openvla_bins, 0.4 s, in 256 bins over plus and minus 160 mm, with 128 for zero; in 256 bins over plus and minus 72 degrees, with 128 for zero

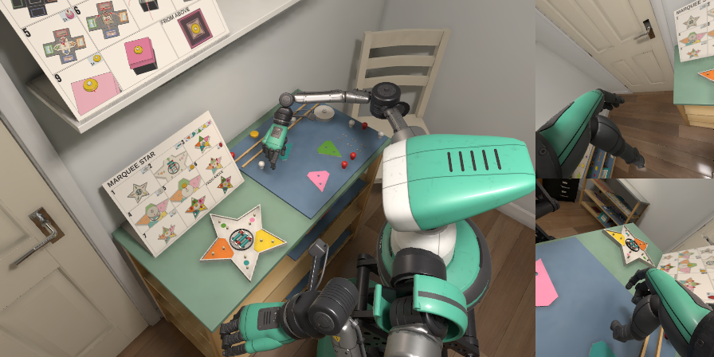R 39 -65 1442, 2 69 72, -43 66 -62, 43, tips 16 7 120, 15 87 120, 6 44 74, -10 41 66, -21 39 59. L -10 279 712, 0 62 78, 100 5 -5, 96, tips 15 12 123, 21 -106 124, 4 -106 125, -13 -107 122, -28 -104 102. Base. Camera 1158, 0 -62 -78

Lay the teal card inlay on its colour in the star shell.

138 85 165 135 92 88 113 128 128 128 128 128 128 128 128 128 128 128 128 128 128 128 128 128 128 128 128 128 255 128 128 128 128 128 128 128 128 128 128 128 128 128 128 128 128 128 128
